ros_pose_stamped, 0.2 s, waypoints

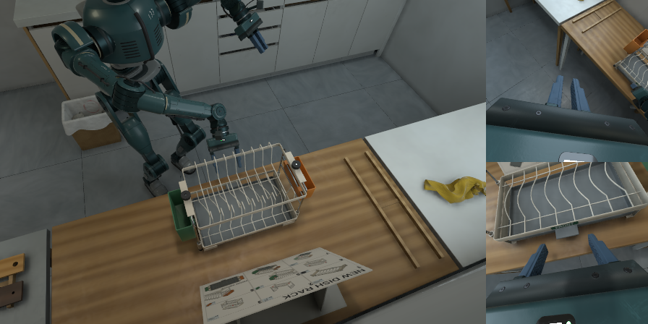R 629 -85 73, 62 -36 -70, -51 -86 -1, 76. L 462 303 307, 70 12 -71, 17 -99 0, 16. Base. Camera 1054 -535 1000, -35 45 -82, 76 65 3
right_pose: {position: {x: 0.6293, y: -0.0852, z: 0.0733}, orientation: {x: 0.888, y: -0.245, z: 0.375, w: 0.099}}
right_gripper: {position: 0.0765}
left_pose: {position: {x: 0.4623, y: 0.3029, z: 0.3069}, orientation: {x: -0.921, y: -0.079, z: -0.381, w: 0.033}}
left_gripper: {position: 0.0161}
base: {forward: 0.0000, left: 0.0000, turn_left: 0.000}

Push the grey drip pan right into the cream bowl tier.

right_pose: {position: {x: 0.6101, y: -0.0739, z: 0.0961}, orientation: {x: 0.888, y: -0.246, z: 0.374, w: 0.100}}
left_pose: {position: {x: 0.4621, y: 0.3031, z: 0.3068}, orientation: {x: -0.921, y: -0.079, z: -0.381, w: 0.033}}
base: {forward: 0.0003, left: 0.0000, turn_left: 0.000}
